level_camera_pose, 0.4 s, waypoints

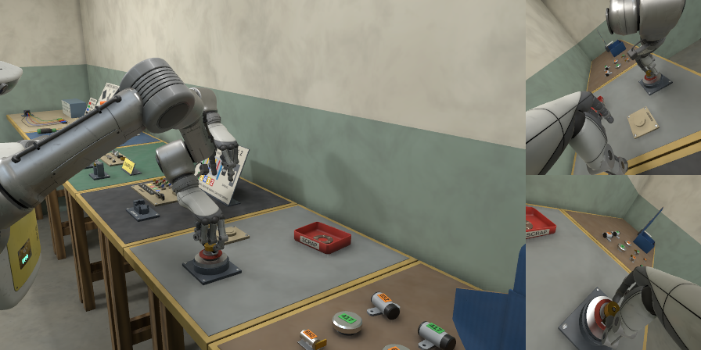R -131 496 1039, 0 100 0, 69 0 -72, 14, tips 16 29 122, 18 72 124, 7 48 68, -11 47 60. L -125 398 1329, 2 100 -2, -67 2 74, 45, tips 12 -9 134, 16 -92 135, 7 -47 80, -11 -43 71. Base. Camera 556, 0 29 96, 100 1 0
R467624510500600500569500428014t500500500i500500500m500500500r500500500 L469600582502600498433502574045t500500500i500500500m500500500r500500500 B500500500

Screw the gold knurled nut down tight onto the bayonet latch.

R467624510500600500599500512019t499497500i499503499m500500501 L469599582501600499433502574045
